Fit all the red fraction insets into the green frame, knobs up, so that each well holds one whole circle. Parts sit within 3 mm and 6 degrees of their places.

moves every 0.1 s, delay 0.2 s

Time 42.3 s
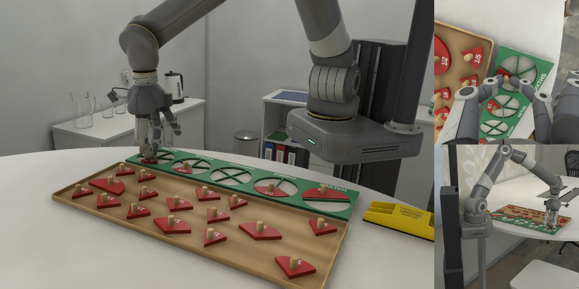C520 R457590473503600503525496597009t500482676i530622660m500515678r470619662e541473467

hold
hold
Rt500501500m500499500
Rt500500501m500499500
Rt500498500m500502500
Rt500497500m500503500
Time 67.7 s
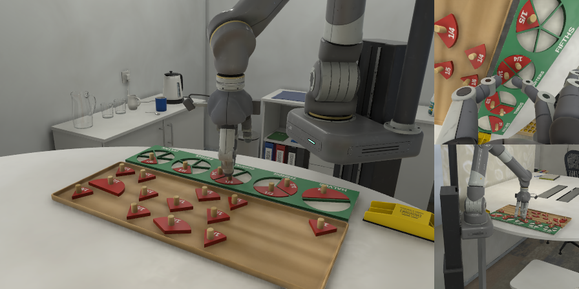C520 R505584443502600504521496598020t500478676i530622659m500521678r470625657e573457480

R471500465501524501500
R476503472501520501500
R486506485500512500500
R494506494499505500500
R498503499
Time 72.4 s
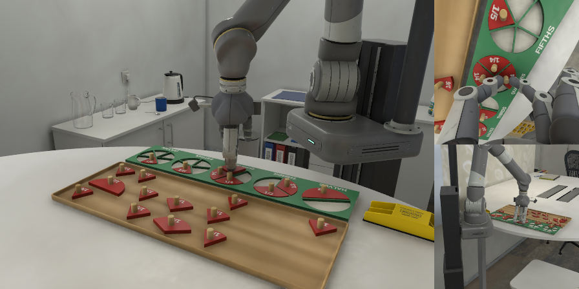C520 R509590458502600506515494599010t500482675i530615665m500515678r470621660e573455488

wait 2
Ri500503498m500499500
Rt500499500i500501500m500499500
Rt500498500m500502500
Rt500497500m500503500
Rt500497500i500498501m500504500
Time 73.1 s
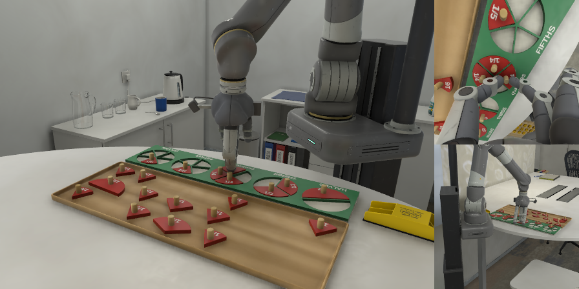C520 R509590458502600506515494599010t500481675i530615665m500515678r470621660e573455488

R500501500i500497503
Ri500504497m500503500r500502499
Ri500508493r500502498
R500497500t500499500i500509492r500503498
R500494501i500507494
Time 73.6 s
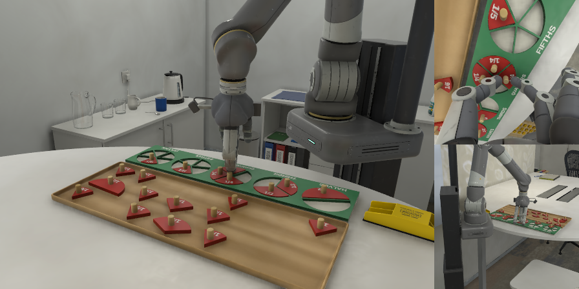C520 R509590457502600506515494599018t500478675i530615665m500519678r470622659e573455487

R500490500
R500485498r500502498
R500486486500503500500i500501499
R500491469500507500500
R500496453501510500500e505509463
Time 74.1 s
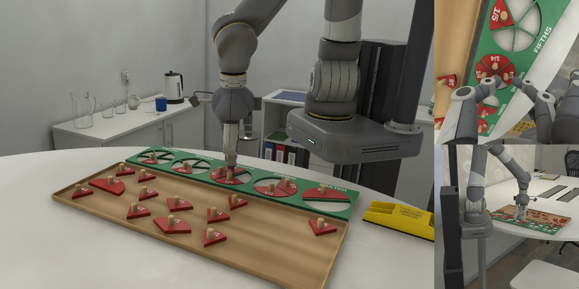C520 R509585456502600505515494599019t500478675i530624657m500520678r470624657e574454492

R499499443501512500500
R499500441500512501500
R499501445499511501500
R500503457499509500500
R500506476499505500500
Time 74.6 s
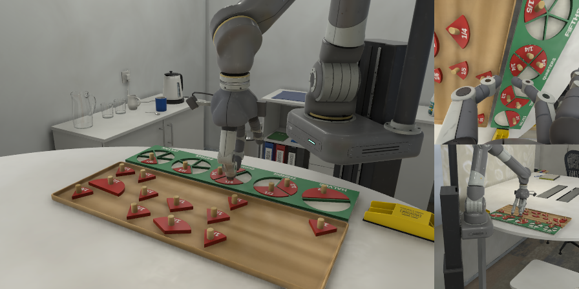C520 R508583428502600507535493593020t500478675i530625657m500520678r470624657e576462469

R500506491499502500500
R499503499
R499501501
hold
hold
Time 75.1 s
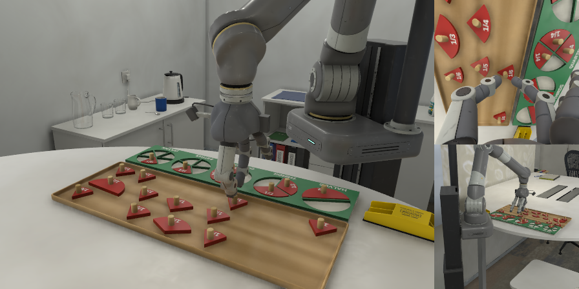C520 R508586419503600506542493591020t500478675i530625657m500520678r470624657e576465463

hold
R500504500
R500509500t500499500
R500511500t500501500i500498502m500498499r500498502
R500510500t500502500i500500501m500498500r500501500
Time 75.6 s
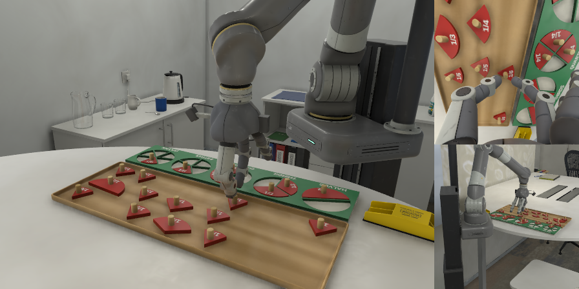C520 R509587419503600506542493591020t500478675i530625657m500520678r470624657e576466462

R500507501t500501500i500498502m500498500r500499501
R500504500t500502500i500501499m500498500r500501499
R500502500t500504500m500496500
Rm500496500
Rt500504500i500503497m500496500
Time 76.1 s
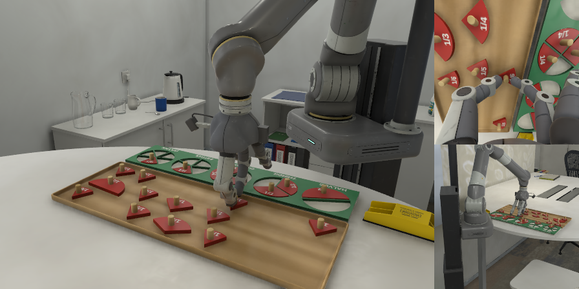C520 R509591419503600506542493591016t500479675i530622660m500518678r470622659e575467460

Rt500504500m500496500
Rt500499500m500499500
R500499500t500499500i500502498m500498499r500501499
R500495500i500501499
R500489500t500502499r500499500
R498481503500498500500i500501499
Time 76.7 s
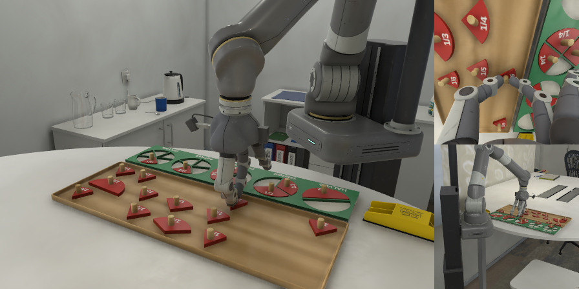C520 R509591419503600506542493591010t500481676i530621661m500514678r470622660e575467460

R494477507500493500500
R484482517500482500500t500502500
R473490528500470500500
R467496534500463500500
R466499536500460500500
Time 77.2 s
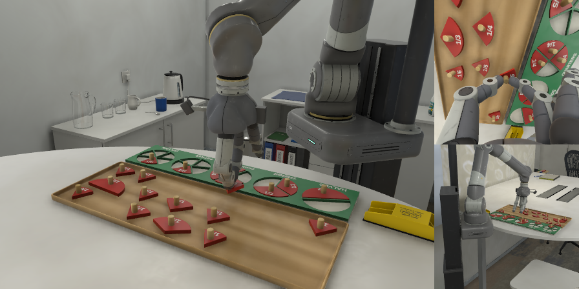C520 R503581424501600506522494597010t500482676i530618662m500514678r470616664e572462469

R466500536500460500500
R466500536500461500500
R467500534500462500500
R468500534500462500500
R469499533500463501500
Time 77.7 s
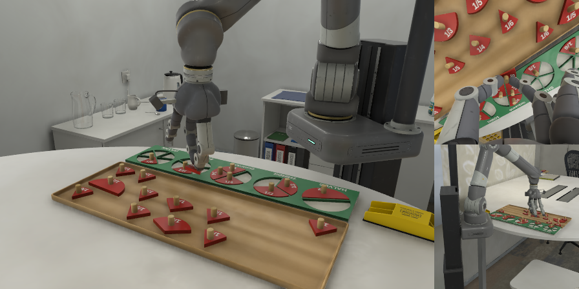C520 R484581444497600505449495586010t500482676i530618663m500515678r470616665e562461477

R469499533500464501500
R469500533501464501500
R469501532501464500500
R470500531500465500500
R470499532500465500500
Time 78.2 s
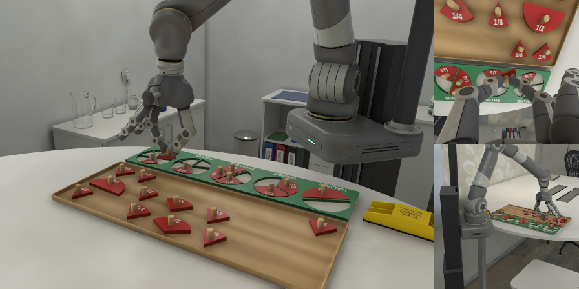C520 R466581462494600502405494531010t500482676i530618663m500515678r470616665e551462483

R472500531500467500500
R479503522500477501500
R489507511500488501500
R497511503500495500500
R499513501e495504494
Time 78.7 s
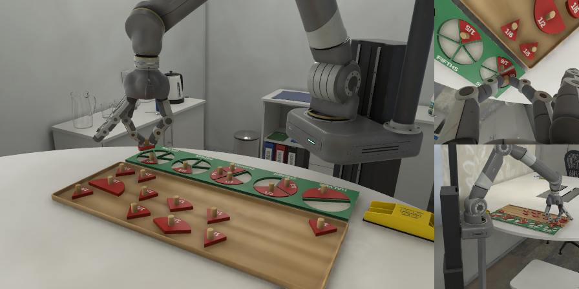C520 R452582477494600498403494476010t500482676i530618663m500515678r470616665e541464488

R500511500500500501500
R500507500
hold
hold
R500500500
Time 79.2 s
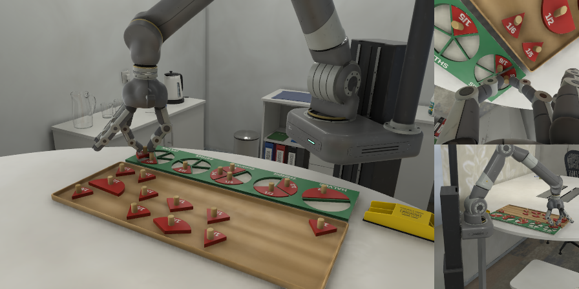C520 R452588477494600498404494473010t500482676i530618663m500515678r470616665e539466486

hold
hold
R500500500500500499500
R500501500501499498500
R500503500501499498500
R500504500
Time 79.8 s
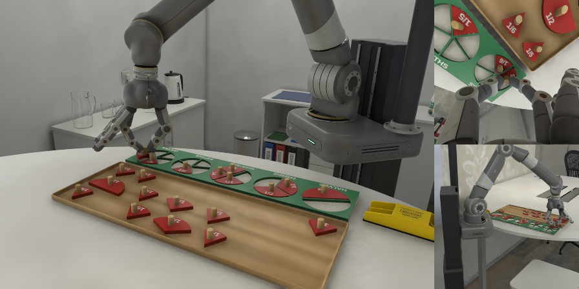C520 R452588477495600499404495473010t500482676i530618663m500515678r470616665e539466486

R500504500
R500504500
R500503500
R501502500
hold
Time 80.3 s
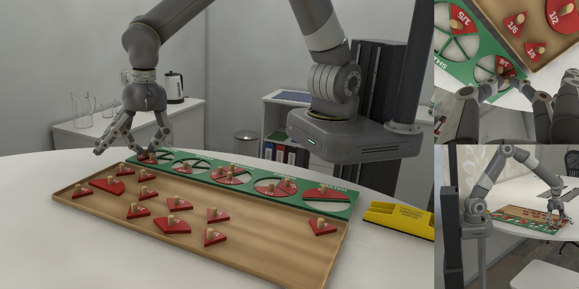C520 R452590477496600499404496472010t500482676i530618663m500515678r470616665e537467485

hold
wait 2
Rt500501500i500502499m500499500r500503498
Rt500499500i500501500m500499500r500501500
Rt500498500m500502500
Rt500497500m500503500
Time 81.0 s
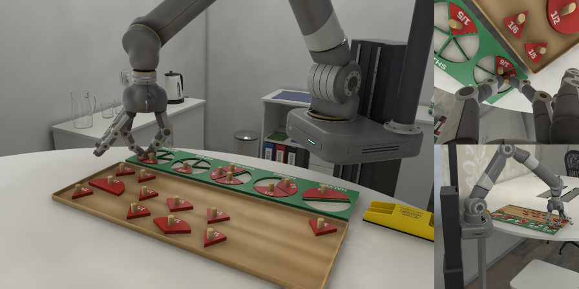C520 R452590477496600499404496472010t500482676i530619662m500515678r470616664e537467485

Rt500496500i500499501m500505500
Ri500501499r500503498
Ri500504497r500506495
Ri500505496r500507494
R500499500i500505495r500506495
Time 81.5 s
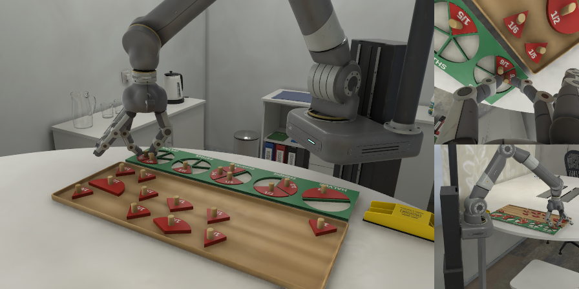C520 R452590477496600499404496472018t500478676i530618663m500519678r470617664e537467485

R500495500i500503497r500504496
R499490500i500503497
R499485498500499500500r500501499
R495486487500493500500
R489490470500483500500i500505496
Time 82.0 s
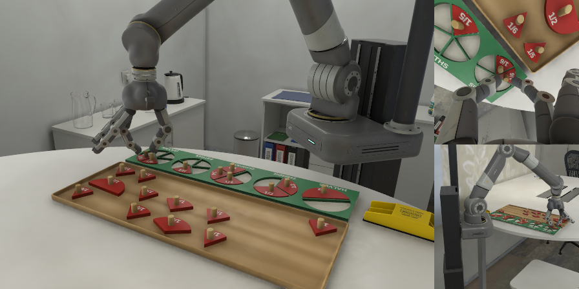C520 R452587477496600499404496472020t500477676i530620661m500520678r470621660e539466486

R484496455500476500500r500504496
R480500444500471501500r500503497
R479501442499469501500i500501499r500503497
R480501446499470501500r500504496
R485503459499478501500
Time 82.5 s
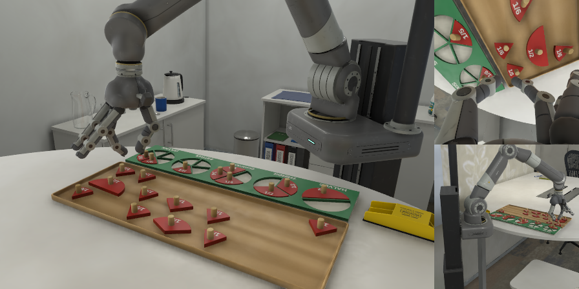C520 R444583455496600497424495436020t500477676i530625657m500520678r470622659e531473480

R492505477499488501500
R497505491499495501500
R499503498499498500500
R500502500499500500500
hold
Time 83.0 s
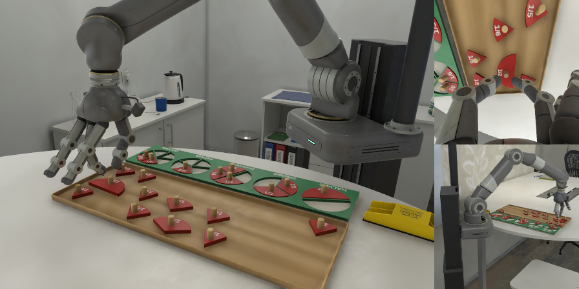C520 R439585439497600496446495416020t500477676i530625657m500520678r470622659e526479476

hold
hold
hold
R500505501
R501509501t500501500m500499500r500503498
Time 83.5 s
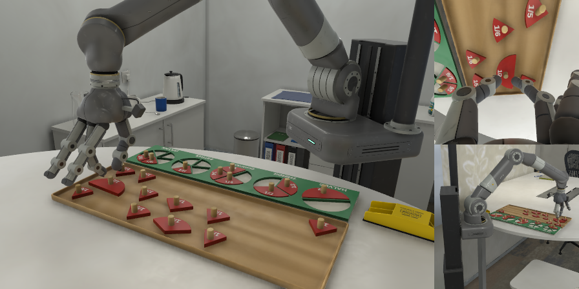C520 R439586439497600495445494416020t500477676i530625657m500520678r470622659e526478476

R501510500t500503499i500497503m500495499r500501499
R500510500t500501500i500499500m500499500r500502498
R500508500t500501500
R500504501t500504500i500501499m500497500
R501502501t500505500m500495500
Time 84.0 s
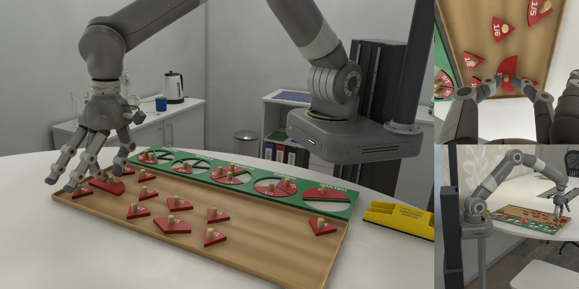C520 R439591439497600495445494416016t500479676i530623659m500518678r470624658e524480475

Rt500505500
Rt500505500m500495500
Rt500501499i500502498m500497499
Rt500502499i500499501m500496498r500495504
R499499500i500497502r500493506
R500495500t500504499i500497503m500495498r500493506
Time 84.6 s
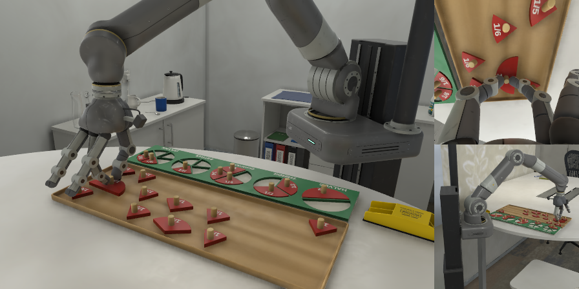C520 R439591440497600495445494416009t500482676i530622659m500515679r470624657e525480475

R501489500i500497502r500492506
R504481499500503500500i500495504r500495504
R511476498500508500500
R530481494500519500500i500495503r500497502
R548489490500530500500
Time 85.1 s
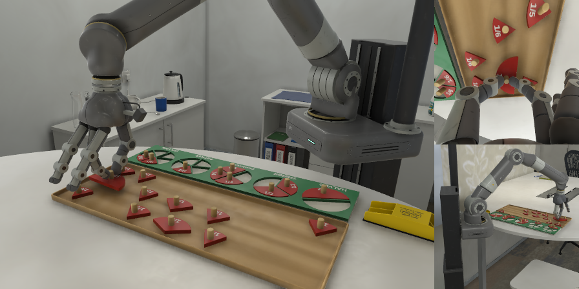C520 R440585439496600495442494419008t500483676i530617664m500514678r470614665e528476476

R557495488500535500500e544477494
R557499489500536500500i500499501e543480495
R555500490500535499500
R553500490500534499500
R552500490501533499500
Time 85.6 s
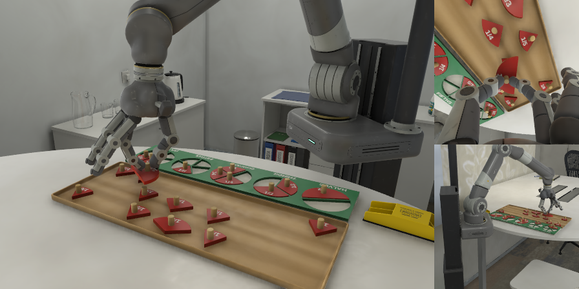C520 R467581434493600497406493465008t500483676i530613666m500514678r470611667e552464475

R552500489501533499500
R552500489500533499500
R552500490500533499500
R552500490500533499500
R551500490501533499500
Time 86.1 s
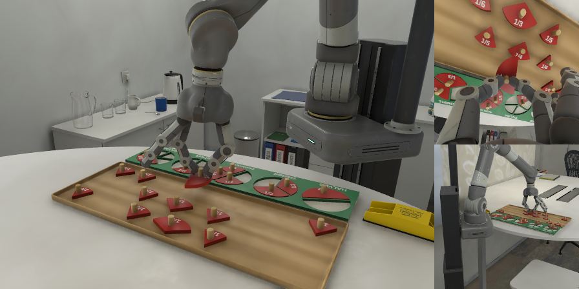C520 R497581428494600501405493529008t500483676i530612667m500514678r470611667e568458480

R551500489501533499500
R551500489500533499500
R552500490500534500500
R552500490500534500500
R552500490500533499500
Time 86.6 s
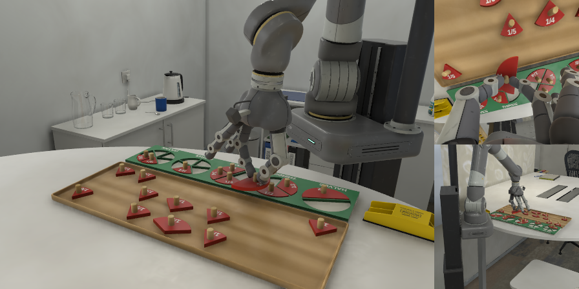C520 R526581423496600505442494581008t500483676i530612667m500514678r470611667e577455486

R552500490500533499500
R549500490500532499500
R536503493500523499500
R519507496500512499500
R507512499500505499500
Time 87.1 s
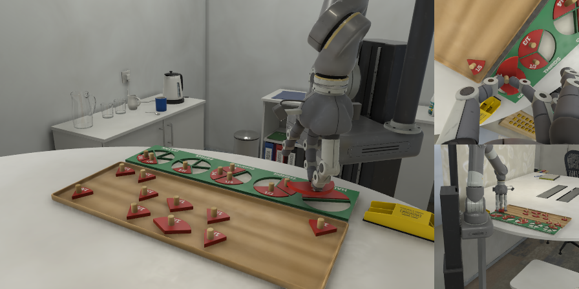C520 R552581418499600506496494600008t500483676i530612667m500514678r470611667e581455488

R501514500
R499510500
R499506500
hold
hold
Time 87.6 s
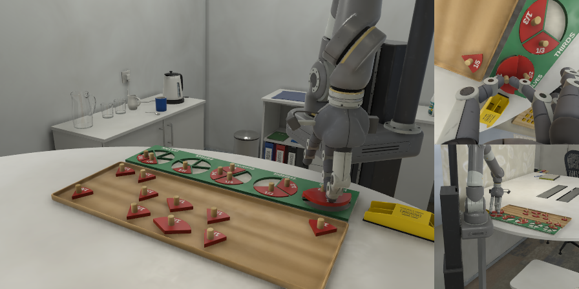C520 R557587417501600507507493600008t500483676i530612667m500514678r470611667e583456484

R500500500
hold
hold
R500500500499500500500
R500501500
R500502500
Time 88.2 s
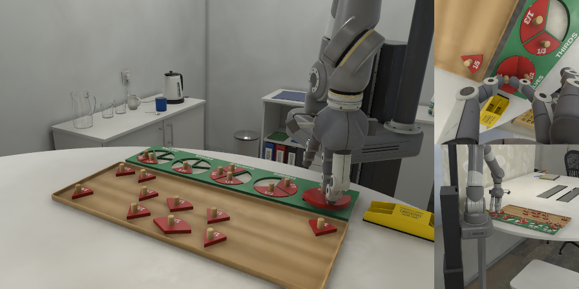C520 R557588417501600506507494600008t500483676i530612667m500514678r470611667e583456484

R500504500
R500504500
R500504500
R500503500
R500502500
